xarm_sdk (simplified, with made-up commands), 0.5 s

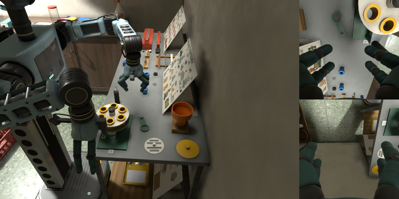R 404 -401 1147, 0 0 -100, 0 100 0, 112, tips 19 -66 131, 19 66 131, -19 66 131, -19 -66 131. L 472 -2 1070, -2 0 -100, -100 -5 2, 52, tips 19 33 117, 19 -36 121, -19 -35 121, -19 40 125. Base. Camera 588 -749 1631, -5 77 -64, 100 6 0
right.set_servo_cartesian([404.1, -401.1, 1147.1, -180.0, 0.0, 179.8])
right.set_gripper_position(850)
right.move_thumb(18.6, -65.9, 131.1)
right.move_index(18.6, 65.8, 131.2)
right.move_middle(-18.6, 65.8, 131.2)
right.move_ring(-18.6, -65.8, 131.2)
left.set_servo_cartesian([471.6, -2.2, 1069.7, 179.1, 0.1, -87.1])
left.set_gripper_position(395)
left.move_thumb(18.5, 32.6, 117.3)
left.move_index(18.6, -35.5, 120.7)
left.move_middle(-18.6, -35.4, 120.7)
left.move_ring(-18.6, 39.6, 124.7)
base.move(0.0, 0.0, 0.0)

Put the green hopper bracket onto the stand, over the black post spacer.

right.set_servo_cartesian([403.9, -401.0, 1147.1, -180.0, 0.0, 179.8])
right.move_thumb(18.6, -65.8, 131.2)
right.move_index(18.6, 65.7, 131.2)
right.move_middle(-18.6, 65.7, 131.2)
right.move_ring(-18.6, -65.7, 131.2)
left.set_servo_cartesian([508.5, -14.7, 944.1, 180.0, -0.1, -72.0])
left.set_gripper_position(264)
left.move_thumb(18.6, 25.5, 109.9)
left.move_index(18.6, -25.2, 110.4)
left.move_middle(-18.6, -25.1, 110.4)
left.move_ring(-18.6, 25.6, 111.0)
base.move(0.0, 0.1, 0.0)
